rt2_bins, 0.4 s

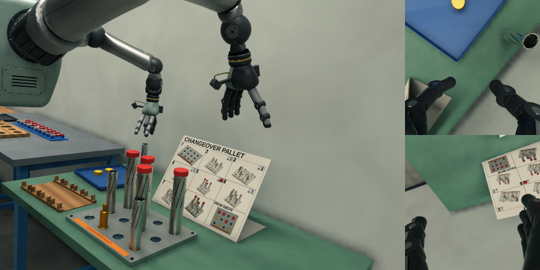R 563 -425 426, 35 0 -94, 1 100 0, 126, tips 0 -75 145, 23 74 147, 0 74 147, -23 74 147. L 628 294 230, -1 1 -100, 73 68 0, 46, tips 0 33 144, 23 -102 129, 0 -31 146, -23 -101 131. Base. Camera -66 -1099 524, 57 80 -18, 82 -56 12

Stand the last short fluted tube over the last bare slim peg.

0 128 128 128 128 128 128 0 128 128 128 128 128 128 128 128 128 128 128 128 152 193 115 128 126 131 160 128 128 128 128 128 128 128 128 128 128 128 128 128 128 128
